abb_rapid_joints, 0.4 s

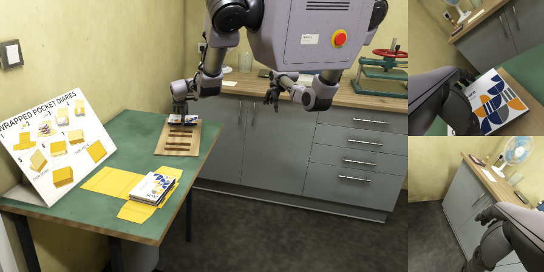R joints 15 -3 82 -4 -60 1, 573 -246 947, 0 0 -100, 100 0 0, 96, tips 15 -12 123, 26 105 124, 5 106 125, -16 106 122, -40 102 103. L joints 33 -3 44 10 -43 -22, 644 207 883, 0 0 -100, -96 30 0, 96, tips 15 21 118, 27 -114 119, 5 -115 120, -17 -115 116, -41 -110 98. Torso joints 635. Base. Camera -821 531 1518, 86 -26 -44, -27 -96 3
T_ROB_R: MoveAbsJ [15.0,-3.3,82.1,-3.6,-60.0,0.5], vmax, fine, tool0;
T_ROB_R: g_MoveTo 96.0;
T_ROB_R: Set_thumb [15.0,-12.1,123.1];
T_ROB_R: Set_index [25.9,105.4,124.4];
T_ROB_R: Set_middle [5.0,106.3,125.3];
T_ROB_R: Set_ring [-16.1,106.2,121.7];
T_ROB_R: Set_little [-39.7,102.0,103.2];
T_ROB_L: MoveAbsJ [33.3,-3.2,44.5,10.4,-42.6,-21.8], vmax, fine, tool0;
T_ROB_L: g_MoveTo 96.0;
T_ROB_L: Set_thumb [14.9,20.8,118.1];
T_ROB_L: Set_index [26.9,-114.2,119.5];
T_ROB_L: Set_middle [5.0,-114.7,120.1];
T_ROB_L: Set_ring [-17.0,-114.9,116.4];
T_ROB_L: Set_little [-41.4,-109.7,97.9];
Set_torso [634.7];
Set_base [0.0,0.0,0.0];

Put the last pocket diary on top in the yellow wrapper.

T_ROB_R: Set_thumb [15.0,-12.0,123.1];
T_ROB_L: MoveAbsJ [33.2,-3.1,44.1,10.5,-42.1,-21.9], vmax, fine, tool0;
T_ROB_L: Set_thumb [14.9,15.2,120.1];
T_ROB_L: Set_index [26.9,-110.5,121.1];
T_ROB_L: Set_middle [5.0,-114.2,121.1];
T_ROB_L: Set_ring [-17.0,-113.4,117.9];
T_ROB_L: Set_little [-41.4,-107.7,98.9];
Set_base [0.0,-0.1,0.0];
